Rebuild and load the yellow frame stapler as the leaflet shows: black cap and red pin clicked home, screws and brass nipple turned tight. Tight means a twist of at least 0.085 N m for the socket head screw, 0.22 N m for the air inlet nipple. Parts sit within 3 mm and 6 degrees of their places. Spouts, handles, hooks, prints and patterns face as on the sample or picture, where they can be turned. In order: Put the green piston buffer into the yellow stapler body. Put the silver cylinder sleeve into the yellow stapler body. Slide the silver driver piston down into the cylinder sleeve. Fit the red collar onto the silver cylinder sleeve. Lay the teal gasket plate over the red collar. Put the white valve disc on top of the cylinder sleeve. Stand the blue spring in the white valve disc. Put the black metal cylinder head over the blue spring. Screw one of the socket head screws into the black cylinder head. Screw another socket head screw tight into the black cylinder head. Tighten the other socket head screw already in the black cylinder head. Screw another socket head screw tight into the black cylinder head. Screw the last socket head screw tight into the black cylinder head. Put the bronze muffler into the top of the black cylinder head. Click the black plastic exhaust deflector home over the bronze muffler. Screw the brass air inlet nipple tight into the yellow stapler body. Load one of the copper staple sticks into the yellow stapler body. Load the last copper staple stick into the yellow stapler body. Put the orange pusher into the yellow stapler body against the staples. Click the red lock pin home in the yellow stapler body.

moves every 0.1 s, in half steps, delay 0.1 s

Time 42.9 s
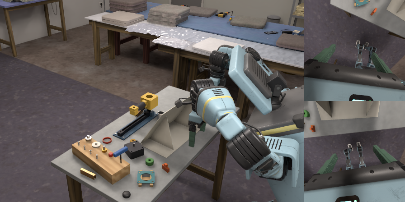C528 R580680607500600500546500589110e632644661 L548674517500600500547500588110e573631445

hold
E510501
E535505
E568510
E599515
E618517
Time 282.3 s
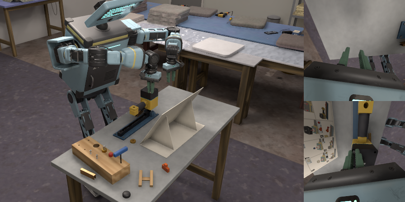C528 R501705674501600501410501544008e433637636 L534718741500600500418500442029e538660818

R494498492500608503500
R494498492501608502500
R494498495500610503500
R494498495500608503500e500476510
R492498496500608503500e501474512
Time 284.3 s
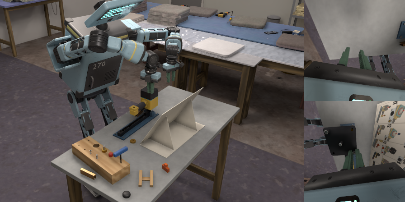C528 R501705673501600501585499448009e434619646 L533718741500600500418500442029e538660818

R500496500
hold
R500496500499500498500
hold
hold
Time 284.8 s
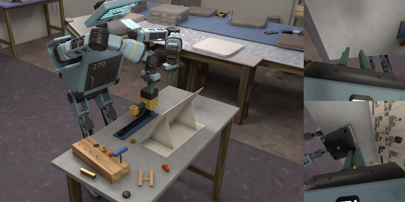C528 R500705673501600501574500433008e434617648 L533718741500600500418500442029e538660818

hold
hold
R500494500
R500492500
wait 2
R500492500500458500510
R500492500500414500507
R500492500499398498500
R497504500500398500500
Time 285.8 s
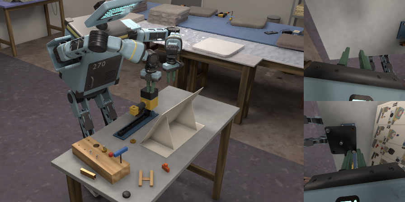C528 R501703673501600501595499468015e434619646 L533718741500600500418500442029e538660818

R498504501498398501500
R500502500498398501500
R498500501500396500500
R497502500500396500500e495516486
R499502498499398498500
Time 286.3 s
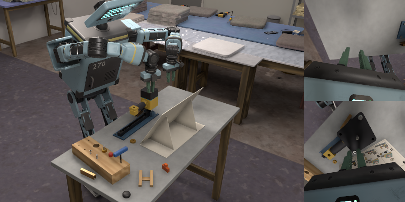C528 R500704673501600501580499560015e433626641 L533718741500600500418500442029e538660818

R500500500499398498500
R498502501500398500500
R500500500500404500500
R502500499498440501500
hold
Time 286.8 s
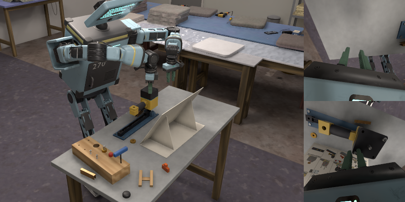C528 R500704673501600501502499600015e433631638 L533718741500600500418500442029e538660818

R501500502500498500500
R498500501
hold
R500500500500508500485
R500500500500544500500
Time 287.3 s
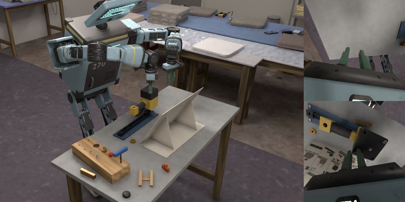C528 R500704673501600500499500600014e433632638 L533718741500600500418500442029e538660818

R500498497500586500500e499478508
R502498496500606500500
R502498496500610500500
R501498494500610500500
R499498496500604500500
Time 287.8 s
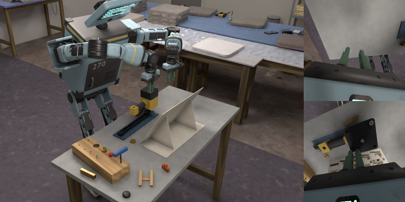C528 R500704674501600501572499569008e433628640 L533718741500600500418500442029e538660818

R499498496498566501500
R498498494498526501500
hold
hold
R498498494500548500500e500484510
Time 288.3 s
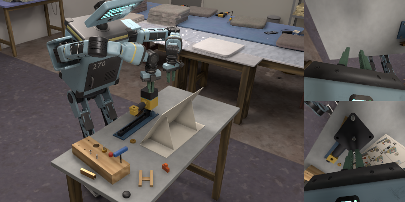C528 R501704674501600501593499536008e433625641 L533718741500600500418500442029e538660818

R499498496500586500500
R498498497498564501500
R498498497498524501500
hold
hold
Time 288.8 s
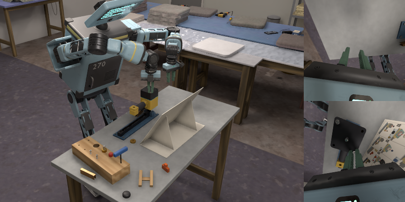C528 R501704673501600501600499496007e433622643 L533718741500600500418500442029e538660818

R498498497500548500500
R498496497500588500500
R497496500501566502500
R497496500501526502500
hold
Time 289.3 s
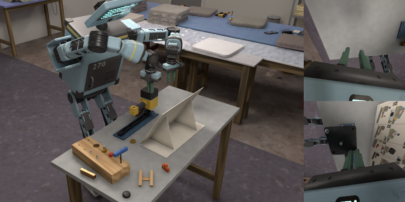C528 R501704673501600501590500456008e433619645 L533718741500600500418500442029e538660818

hold
R499496498498502501512
hold
R498498501
R498502501500500500500
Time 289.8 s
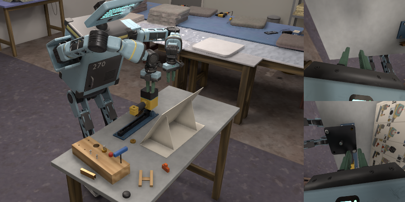C528 R500703673501600500589500455020e434619646 L533718741500600500418500442029e538660818

R500500500500498500500
R500486500500492500500
R500474503500484500500
R498474514500476500500
R496482528500470500500
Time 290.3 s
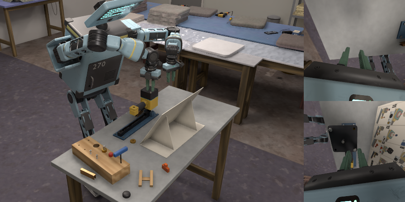C528 R500700673501600500593500463020e433618645 L533718741500600500418500442029e538660818

R493490540500468500500
R494496548500466500500
R493500550500466500500
R493500550500466500500
R492500549500466500500
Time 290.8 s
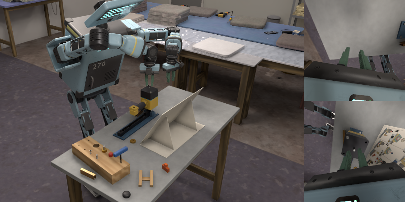C528 R498698685500600500600500493020e434617648 L533718741500600500418500442029e538660818

R492502549500468500500
R495512536500470500500
R497522522500472500500
R499526508500480500500
R501522502500486500500
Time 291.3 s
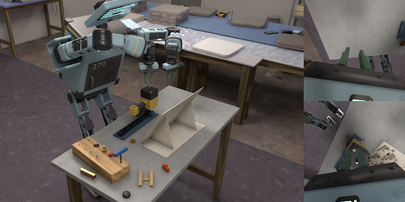C528 R497701695500600500598500522020e438619651 L533718741500600500418500442029e538660818

R500512500
hold
hold
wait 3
R499504498
hold
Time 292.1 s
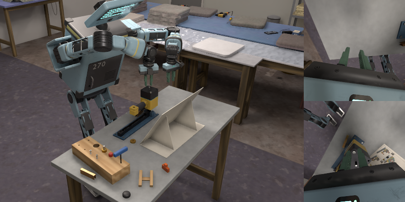C528 R497704695500600500597500526020e439621651 L533718741500600500418500442029e538660818

hold
hold
R502500499500458500495
R502500499500418500500e499518486
R500502500500406500500
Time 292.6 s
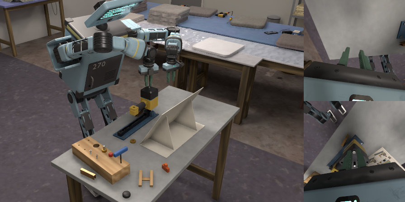C528 R497704695500600500589500546015e439622650 L533718741500600500418500442029e538660818

R500500500499406498500
R499500498499404498500
R499500498500404500500
R500502500500404500500e500518490
R502500499500404500500
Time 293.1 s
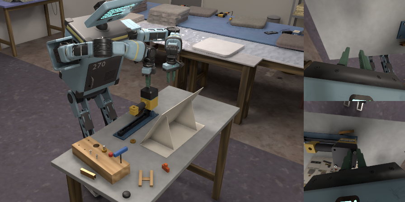C528 R497704694501600501520499598015e439628646 L533718741500600500418500442029e538660818

R500500500498404501500
R500502500498404501500
R500500500500404500500
R500500500500404500500
R500500500500404500500e499508496
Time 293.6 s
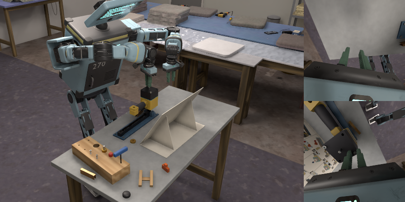C528 R497704694500600501435500576015e439633644 L533718741500600500418500442029e538660818

R500500500500412500500
R500500500500446500500
R500500500500480500500
R500500500
hold
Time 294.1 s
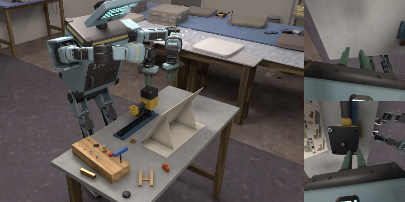C528 R497704694500600501406500534015e439635644 L533718741500600500418500442029e538660818

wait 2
R500500500500546500485
R500500500500592500500
R502500499499610498500
R502500499499612498500
R503500498502612499500
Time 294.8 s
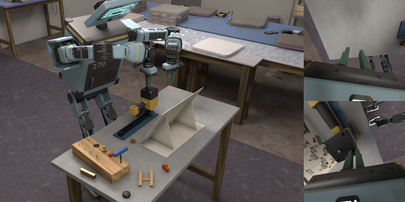C528 R496704695500600500445500583008e439633644 L533718741500600500418500442029e538660818

R503498498502612499500e498472511
R503498498500612500500
R505498496499612498500
R504498495499612498500
R502498496500604500500
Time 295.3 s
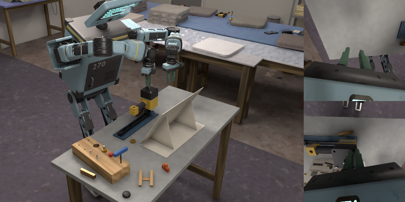C528 R497704695501600501544499590008e439627647 L533718741500600500418500442029e538660818

R502498496500566500500
R500498497500526500500
R500498497
hold
hold
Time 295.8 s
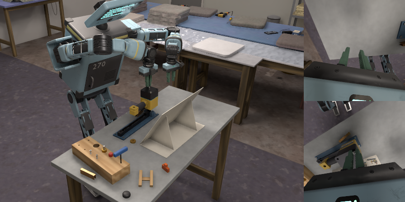C528 R497704695501600501575499566008e439624649 L533718741500600500418500442029e538660818

R500498497500546500500
R500498497500586500500
R500498497500564500500
R500498500500524500500
R500498500
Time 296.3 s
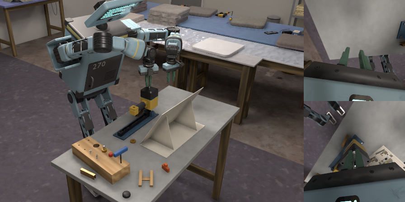C528 R497704694501600501595499531008e438622650 L533718741500600500418500442029e538660818

hold
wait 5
R501496502500546500500e500484513
R501496502500584500500
R501496502502562499500
R501496502502524499500
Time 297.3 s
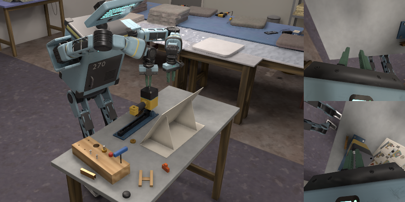C528 R497704694500600500600500499008e438619653 L533718741500600500418500442029e538660818

hold
hold
R501496502502546499500
R501496502502586499500
R503496500500564500500
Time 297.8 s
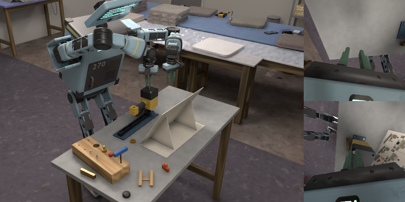C528 R497704694500600501597500476008e438617654 L533718741500600500418500442029e538660818

R503496500500524500500
hold
hold
hold
R503496500499500498514
hold
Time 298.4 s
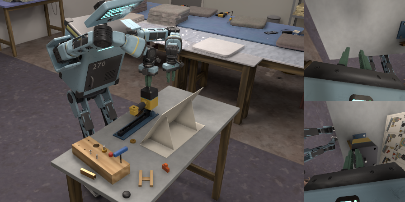C528 R496704695500600501586500450008e438615656 L533718741500600500418500442029e538660818

hold
hold
R499494498
R499480498
R498470497500494500500
